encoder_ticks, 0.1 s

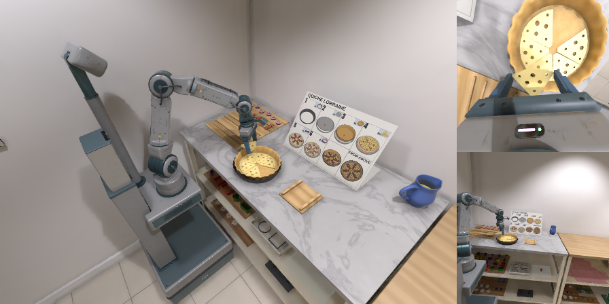R joints -24 15 -55 111 9 55 26, 458 -196 84, 6 -12 -99, -87 -50 1, 87. Torso joints 377. Base. Camera -109 -882 820, 40 64 -65, 80 -60 -10
1774,2213,1420,3306,2154,2672,2340,87,377,0,0,2048

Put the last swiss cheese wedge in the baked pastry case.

1828,2250,1397,3282,2178,2673,2373,84,377,0,0,2048
